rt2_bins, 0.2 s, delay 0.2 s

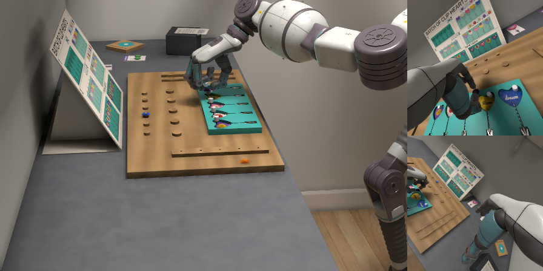R 537 -547 283, 0 0 -100, 100 0 0, 119, tips 21 -14 152, 30 130 154, 6 130 155. L 699 -203 60, 6 -1 -100, -99 14 -6, 7, tips 24 -37 133, 27 -74 135, 9 -55 82. Camera 1542 1374 696, -43 -81 -40, -88 47 0

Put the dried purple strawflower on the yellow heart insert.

0 128 128 128 128 128 128 0 128 128 128 128 128 128 128 128 128 125 127 127 128 128 128 255 128 128 128 128 128 128 128 128 128
